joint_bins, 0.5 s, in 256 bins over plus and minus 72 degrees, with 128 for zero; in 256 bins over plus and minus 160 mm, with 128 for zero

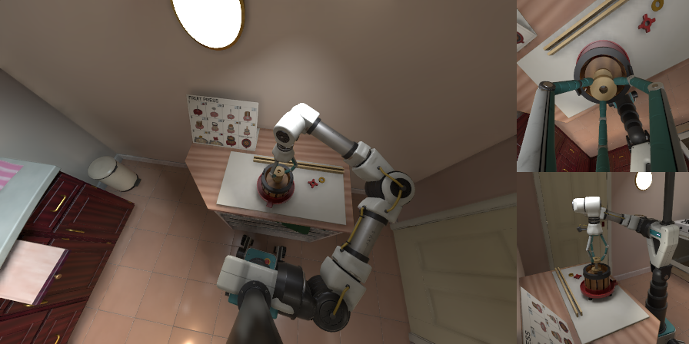R joints 113 22 -86 91 -73 101 35, 475 23 234, 1 0 -100, -81 -59 -1, 45, tips 0 -27 199, 25 15 199, -26 16 199. Torso joints 304. Base. Camera 102 12 948, 43 13 -90, 28 -96 0

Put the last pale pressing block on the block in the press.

123 129 125 132 124 123 130 44 128 128 128 128 128 128 128 128 128 128 128 128 128
